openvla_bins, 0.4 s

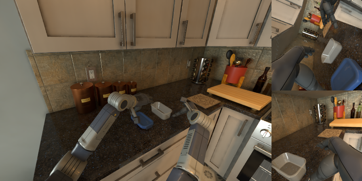R 271 119 685, -34 30 89, 74 -50 45, 96, tips 15 -12 123, 21 102 125, 4 106 125, -13 107 121, -28 105 102. L 43 102 668, 6 49 87, -85 48 -21, 96, tips 17 25 118, 22 -118 119, 4 -117 124, -13 -115 119, -29 -107 101. Camera 506, 0 -91 -41

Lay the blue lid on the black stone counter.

done
